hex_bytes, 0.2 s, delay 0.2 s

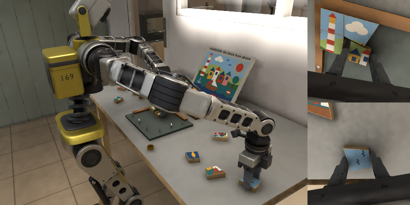R 284 577 624, 0 100 0, 75 0 66, 44. L 4 559 1104, -10 98 17, 49 20 -85, 46. Base. Camera 601, -2 42 91, 100 5 0

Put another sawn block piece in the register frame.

8008008008008008009CB80E7AF81180080080095B800800800
